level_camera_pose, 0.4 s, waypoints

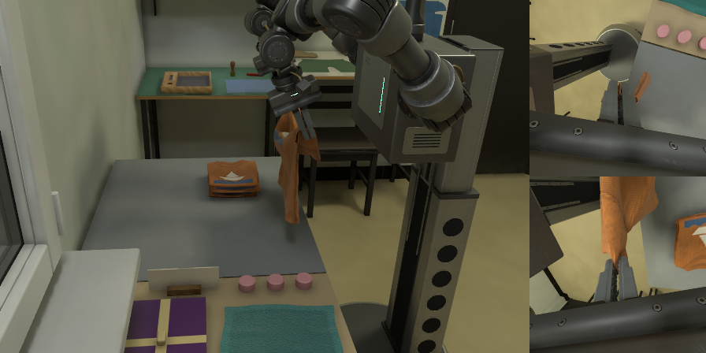R 73 402 1424, 39 92 5, -91 40 -11, 5. L 111 402 1075, 39 92 5, -91 39 -10, 3. Base. Camera 770, 1 43 90, 100 -3 0
R518600606539592505409540489005 L528600519539592505409539490003 B500500500

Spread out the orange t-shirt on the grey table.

R520601606540591505409541489007 L529601519540591505409541490000
